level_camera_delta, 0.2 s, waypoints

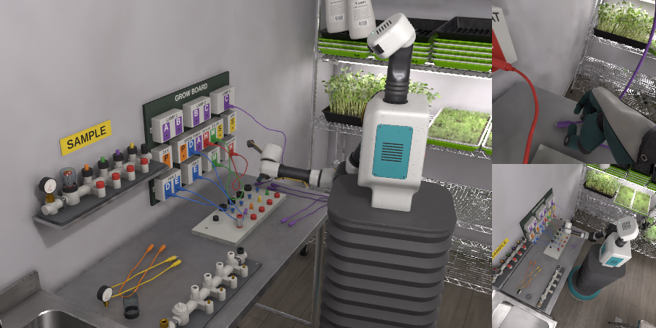R 69 946 1988, -36 91 20, 50 0 87, 11, tips 17 28 105, 18 63 106, 6 43 73, -10 40 65, -21 39 58. Base. Camera 975, 0 40 92, 100 0 0

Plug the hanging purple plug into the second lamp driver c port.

R500500500500500500501t500499501i499505502m500500501r500500501l500500501 B500500500
